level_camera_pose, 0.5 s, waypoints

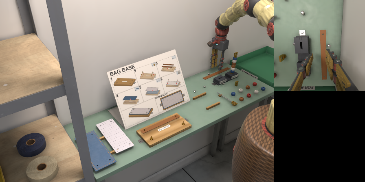R 461 900 1563, -1 100 -2, -54 1 84, 39. Base. Camera 975, -2 57 82, 100 4 0
R615725641499600498446501584039 B500500500

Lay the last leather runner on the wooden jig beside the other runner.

R619731648499600499446500584039 B500499501
